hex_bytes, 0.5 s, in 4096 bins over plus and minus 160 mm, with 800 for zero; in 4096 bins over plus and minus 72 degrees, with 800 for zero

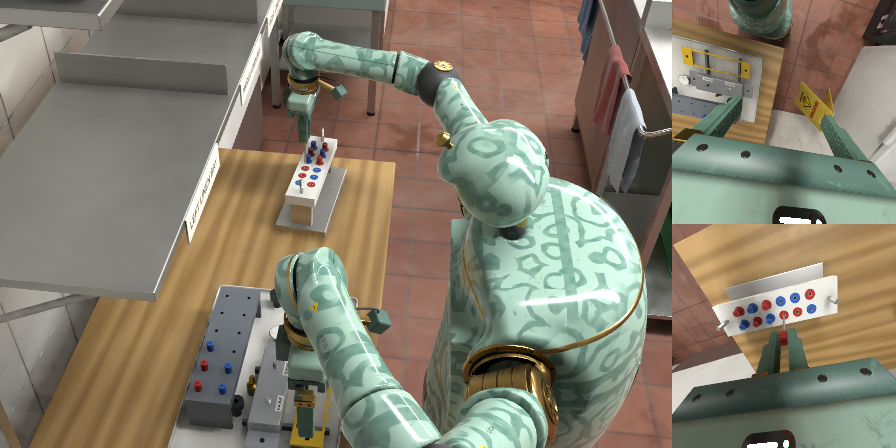R -55 1014 1465, 0 100 0, -21 0 -98, 12. L -18 869 646, 0 100 -1, -11 -1 -99, 110. Base. Camera 1221, 1 66 75, 100 -2 0

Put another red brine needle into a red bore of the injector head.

7F37F18D6800800800EBA800800800800800800000800800800
